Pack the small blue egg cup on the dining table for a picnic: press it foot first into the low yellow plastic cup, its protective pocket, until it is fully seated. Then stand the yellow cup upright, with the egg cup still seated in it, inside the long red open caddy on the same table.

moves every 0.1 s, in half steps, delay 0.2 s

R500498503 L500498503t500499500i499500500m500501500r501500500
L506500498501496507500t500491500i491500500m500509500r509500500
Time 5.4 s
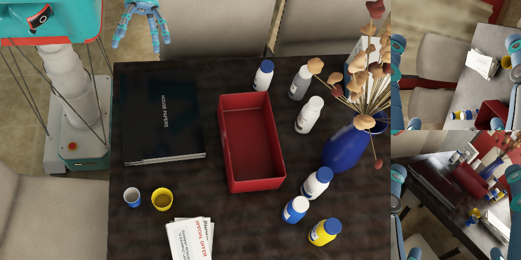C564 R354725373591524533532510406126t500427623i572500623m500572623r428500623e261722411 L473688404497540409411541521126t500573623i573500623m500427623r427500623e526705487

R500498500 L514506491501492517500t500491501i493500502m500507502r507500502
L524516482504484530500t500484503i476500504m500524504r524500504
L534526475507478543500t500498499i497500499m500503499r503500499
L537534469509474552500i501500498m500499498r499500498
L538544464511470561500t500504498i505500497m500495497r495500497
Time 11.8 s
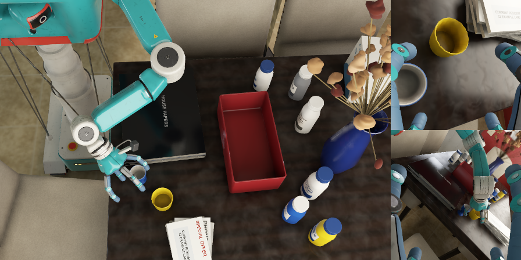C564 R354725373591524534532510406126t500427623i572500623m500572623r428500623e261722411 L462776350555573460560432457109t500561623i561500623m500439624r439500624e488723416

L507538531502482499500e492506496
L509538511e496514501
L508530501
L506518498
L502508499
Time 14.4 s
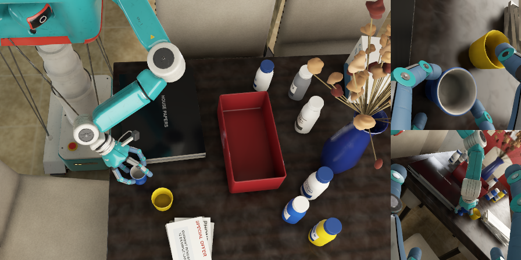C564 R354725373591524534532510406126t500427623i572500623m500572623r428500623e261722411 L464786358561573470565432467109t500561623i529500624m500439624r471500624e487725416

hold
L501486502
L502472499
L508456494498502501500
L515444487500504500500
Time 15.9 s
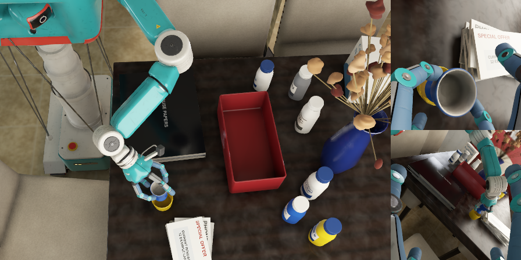C564 R354725373591524533532510406126t500427623i572500623m500572623r428500623e261722411 L483772340558574465563432462109t500561623i528500623m500439624r471500624e492716417

hold
hold
L500506503
L500516503
L498526501
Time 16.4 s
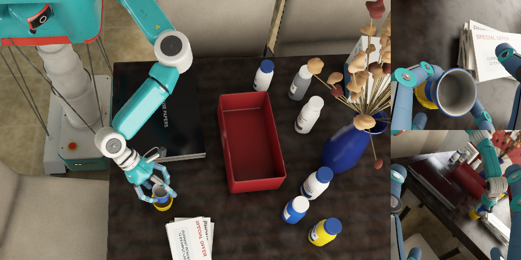C564 R354725373591524533532510406126t500427623i572500623m500572623r428500623e261722411 L483772340558573465563432462109t500561623i528500623m500439624r471500624e492716417

L498534501
L500534503
L500530503
L500524503
L500516503
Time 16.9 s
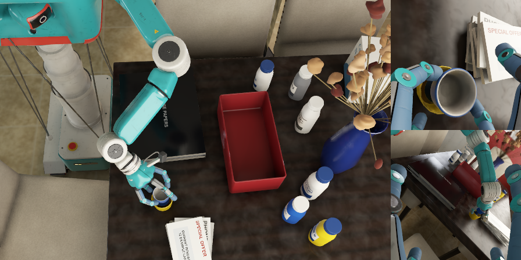C564 R354725373591524533532510406126t500427623i572500623m500572623r428500623e261722411 L483782340558573465563432462109t500561623i528500623m500439624r471500624e490721417

L501510502
L498508501
L498506501
L500506503
L500504503500502500500
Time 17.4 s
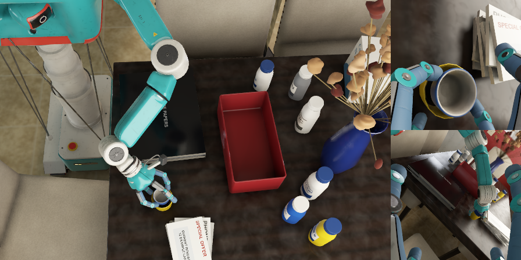C564 R354725373591524534532510406126t500427623i572500623m500572623r428500623e261722411 L483785340558573465563432462109t500561623i528500623m500439624r472500623e489723417

hold
L500500503
L500496503
L500496503
hold
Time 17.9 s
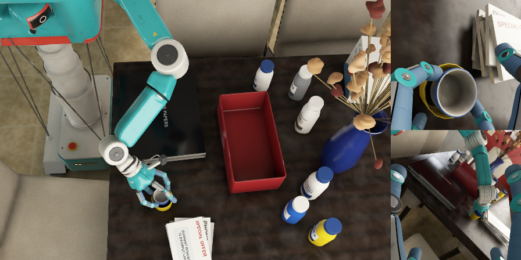C564 R354725373591524534532510406126t500427623i572500623m500572623r428500623e261722411 L483785340558573464562432461109t500561623i528500623m500439624r472500623e489723417

hold
Li514500501r486500501
Li515500501r484500501
Li516500502r483500502
Li514500499r486500499
hold
Li505500498r497500498
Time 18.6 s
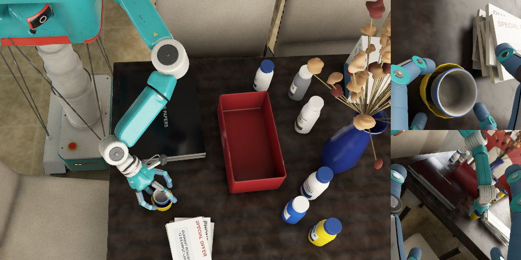C564 R354725373591524534532510406126t500427623i572500623m500572623r428500623e261722411 L483785340558573464562432461109t500561623i542500625m500439624r457500625e490723417

Li501500499
hold
hold
L501500502504500507500
L503504500509500514500
L504508499512498518500
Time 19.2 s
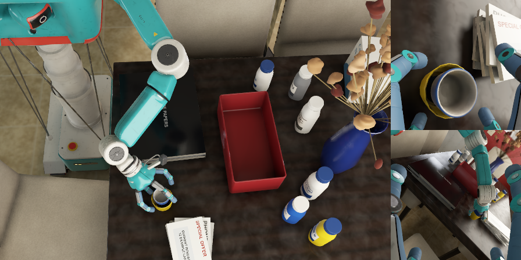C564 R354725373591524534532510406126t500427623i572500623m500572623r428500623e261722411 L483785340557574464563433461109t500561623i548500623m500439624r452500623e490723417

L504510499512498521500
L502510499513500523500
L504510499513500523500
L503506500510500518500
L501504502509500514500
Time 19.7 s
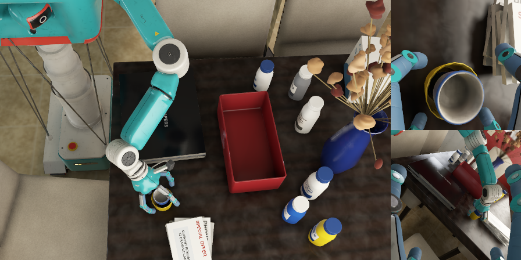C564 R354725373591524533532510406126t500427623i572500623m500572623r428500623e261722411 L483789340542587474574451455109t500561623i548500623m500439624r452500623e490724417

hold
hold
hold
L501498502t500488500i492500500m500507500r508500500
Lt500484500i489500502m500513501r511500502
Li493500503r507500503
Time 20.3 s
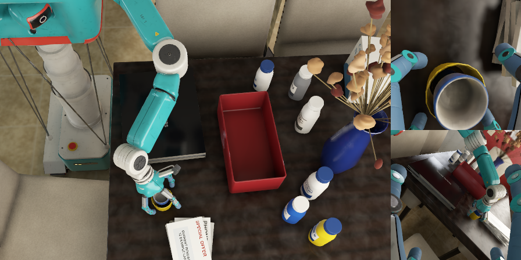C564 R354725373591524534532510406126t500427623i572500623m500572623r428500623e261722411 L483790340534591479578459452108t500561624i548500623m500439624r452500623e490724417

Li483500497m500510500r517500497
Li483500497m500507499r517500497
Li483500496r517500496
Li483500495r517500495
hold
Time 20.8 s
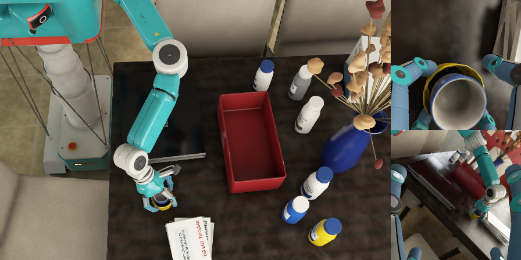C564 R354725373591524534532510406126t500427623i572500623m500572623r428500623e261722411 L484791340535591479578459452078t500545623i535500624m500454624r464500624e490724417

hold
L501480502
L503462503
L508442506
L516428513
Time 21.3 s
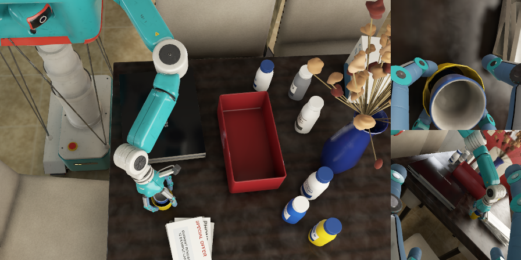C564 R354725373591524534532510406126t500427623i572500623m500572623r428500623e261722411 L484788340535591479578459452077t500545623i535500624m500455623r465500624e491722417

L531420521500502500500
L545418530500504500500
L557424538
L565434545503504500500
L573448551
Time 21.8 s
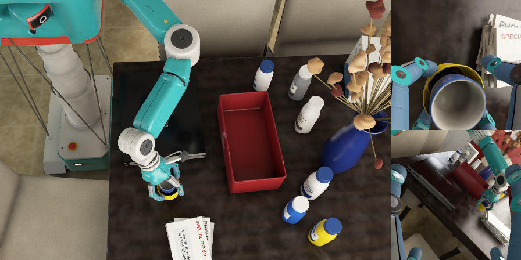C564 R354725373591524534532510406126t500427623i572500623m500572623r428500623e261722411 L492769345534591477577459451077t500545623i535500624m500455623r465500624e502711425

Re500500500 L577460556500504500500e551464565
L580470556
L583478556500504500500
L583486556
L584490558500504500500
